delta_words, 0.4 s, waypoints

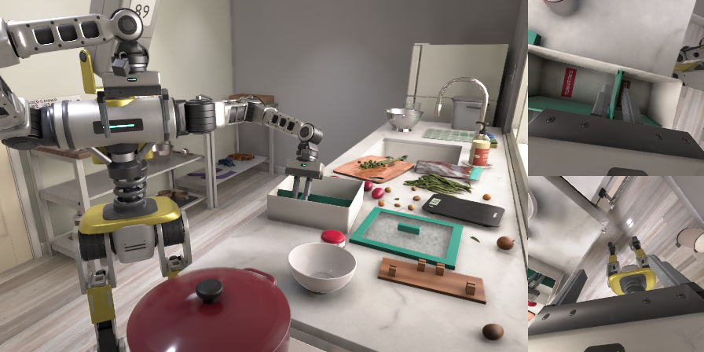R -275 161 778, 0 100 0, -93 0 -37, 110. L 109 439 1040, -17 90 -39, -91 0 41, 22. Base. Camera 504, 0 33 95, 100 0 0

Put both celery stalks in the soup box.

R right 0 L left 1 up 155 B500500500
